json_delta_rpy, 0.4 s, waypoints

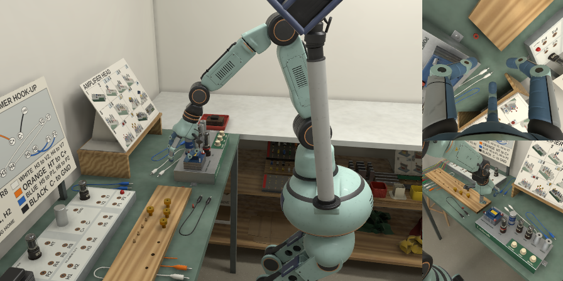R 432 156 990, 33 17 -93, 86 36 37, 59, tips 0 -39 146, 31 18 146, -31 18 146. Base. Camera -87 1375 1668, 27 -86 -42, -96 -29 -1

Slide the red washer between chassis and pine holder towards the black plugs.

{"arm": {"position": {"x": 4.0, "y": 23.6, "z": -50.9}, "rotation": {"roll": 0.3, "pitch": -3.8, "yaw": 4.3}, "grip": 0.38, "thumb": {"thumb_x": 0.0, "thumb_y": 3.5, "thumb_z": 0.5}, "index": {"index_x": -0.8, "index_y": -0.3, "index_z": 0.2}, "middle": {"middle_x": 0.4, "middle_y": -0.5, "middle_z": 0.2}}, "base": {"forward": -0.1, "left": -0.1, "turn_left": 0.0}}
